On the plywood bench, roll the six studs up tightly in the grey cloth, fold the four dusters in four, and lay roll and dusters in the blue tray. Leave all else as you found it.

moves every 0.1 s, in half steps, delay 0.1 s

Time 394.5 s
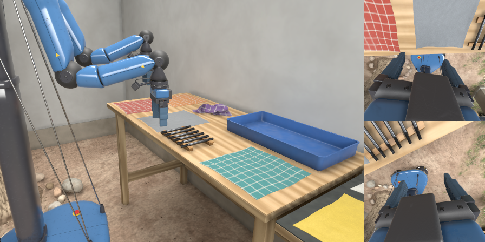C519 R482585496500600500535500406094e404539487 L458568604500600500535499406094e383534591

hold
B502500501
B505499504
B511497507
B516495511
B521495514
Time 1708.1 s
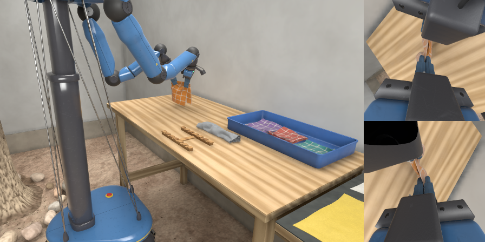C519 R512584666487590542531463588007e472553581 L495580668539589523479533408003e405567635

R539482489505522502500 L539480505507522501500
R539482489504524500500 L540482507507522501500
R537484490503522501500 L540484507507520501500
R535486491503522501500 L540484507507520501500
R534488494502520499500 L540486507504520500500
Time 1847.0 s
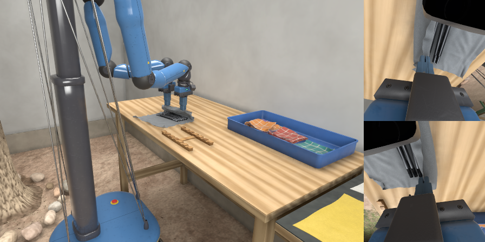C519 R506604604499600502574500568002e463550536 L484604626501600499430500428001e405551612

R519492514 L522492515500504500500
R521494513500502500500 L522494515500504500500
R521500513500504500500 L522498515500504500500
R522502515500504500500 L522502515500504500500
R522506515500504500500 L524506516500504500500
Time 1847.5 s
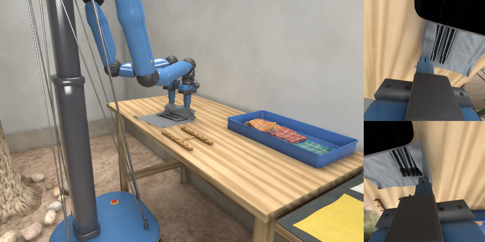C519 R511602607499600502575500566002e466548541 L489602630501600498428500431001e412550614

R522508516 L525508517500506500500
R522510515500504500500 L524510516500506500500
R523510514 L524512516502504499500
R521512513500504500500 L522512515502504499500
R518512512 L518512512500504500500
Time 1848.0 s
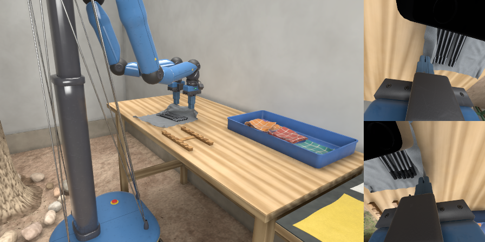C519 R518605611499600502578500563002e471546546 L497605635501600499425500434001e419548616

R515516509499502498500 L517514510500504500500
R515516509499502498500 L513518510500504500500
R512520508500504500500 L512520508499504498500
R512522508 L512522508499504498500
R510522507502502499500 L510522507502504499500
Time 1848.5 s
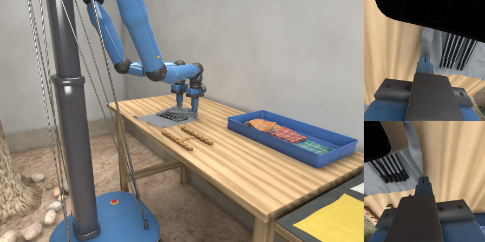C519 R523610614499600501580500561002e475543550 L501609637501600498422500437001e424546618

R509520505502502499500 L510520507
R509516505500502500500 L511516506500502500500
R507512506500502500500 L510512507500504500500
R506508504500502500500 L507508506500504500500
R503504503500502500500 L509506505
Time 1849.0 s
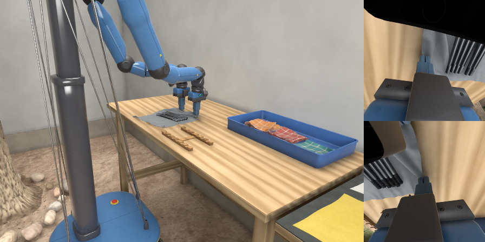C519 R525615616499600502581500559002e477542553 L504615639501600499420500440001e427545619

R503502503500502500500 L511504506500502500500
R505502502500502500500 L510502507500504500500
R505502502500504500500 L510502507
R503502503 L510502507500504500500
R503502503500502500500 L510500507
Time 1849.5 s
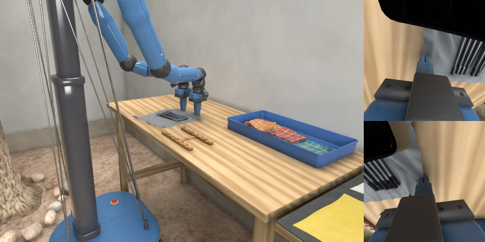C519 R526616617499600502582500557002e479541554 L507616641501600499419500442001e430543621

R504502500500502500500 L510502507500502500500
R504500500500502500500 L510502507
R503500503500502500500 L507500506499504498500
L507500506
R503500501500502500500 L507502506502502499500
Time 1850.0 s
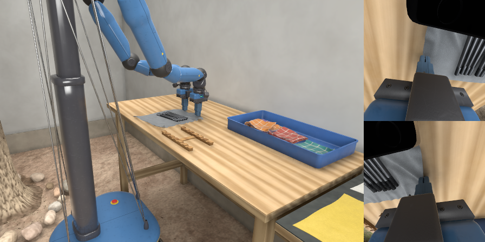C519 R527617617499600502583500556002e480540555 L509617643501600498417500444001e433542622

L507502506
R503500501500502500500 L506500504500502500500
hold
L503500503
L501500502
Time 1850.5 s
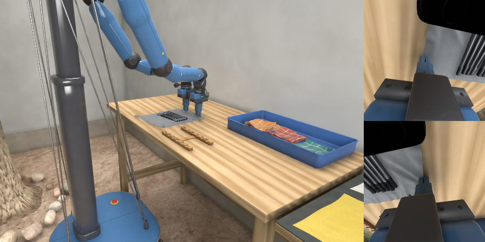C519 R528617617499600502584500555002e480539556 L511617644501600499416500445001e435541623

hold
hold
hold
L501500502
R502500499 L503500503
R503500501 L505500502
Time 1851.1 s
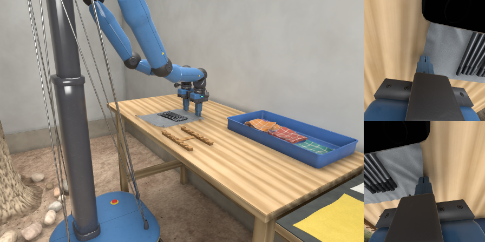C519 R528617617499600502584500555002e480539556 L511617644501600499416500445001e436541623

L505498502
R501500502 L506498504
R503500501 L507500506
R503500501 L509500505
R503500501 L509498505
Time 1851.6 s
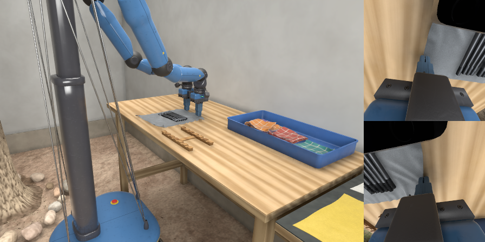C519 R529617618499600502584500555002e481539556 L512617645501600498416500445001e437539624

R503500501 L507500506
R503500501 L506500504
L508498503
R503498501 L506500504
L504500505
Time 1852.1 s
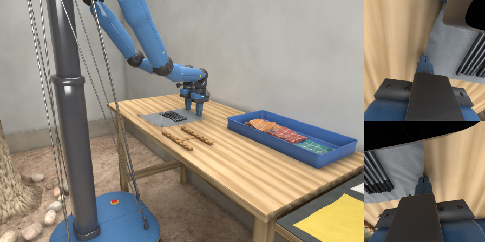C519 R529617618499600502584500555002e481539557 L514617646501600498416500445001e440538625

R501500502 L503500503
hold
hold
hold
hold
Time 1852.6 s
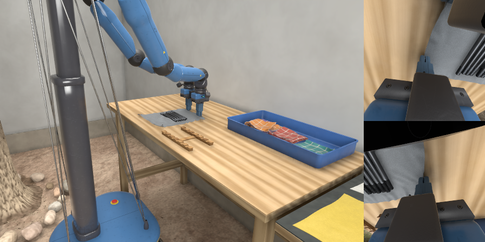C519 R529617618499600502584500555002e482538557 L515617647501600499416500445001e441537625

R500500500500500500510 L500500500500500500510
R500500500500500500507 L500500500500500500508
hold
hold
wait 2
R500498500500500500509 L500498500500502500508
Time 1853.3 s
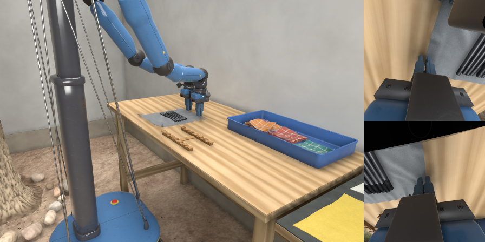C519 R529617618499600502584500555007e482538557 L515617647501600498416500445008e441537625

hold
L500500500500500500500
hold
hold
hold
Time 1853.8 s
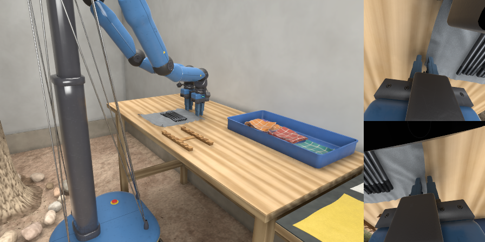C519 R530617618499600502584500555016e482538557 L515617647501600498416500446016e441537625

R500496500500500500504 L499494498500500500503
R500490500 L499488498
R499480498500500500503 L500482500500500500503
R499474498 L500476500
R500472500500500500503 L498472501
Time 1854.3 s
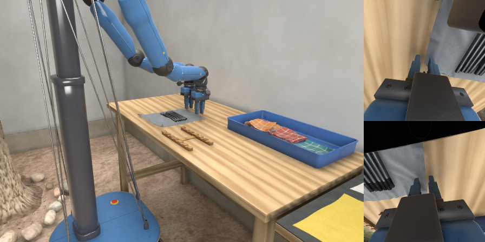C519 R530614618499600502584500555023e481539557 L515614647501600498416500446022e440537625

R500474500 L497472499
R497482499500500500503 L498476501500500500503
R495490498 L496482502
R488492499500500500504 L490484502
R484492498 L482486504
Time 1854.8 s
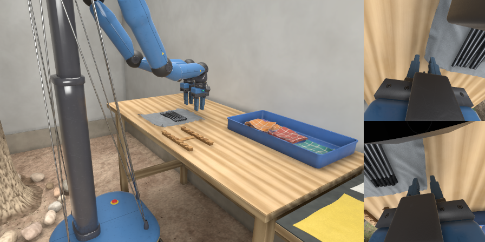C519 R529609618499600502584500555033e480540555 L514608647501600499416500446025e438539624

R479492496499498498504 L474486505501500502503
R472494495 L471484508
R467494495498498501504 L466486508
R465494496 L462488508
R464496494500498500503 L460488509
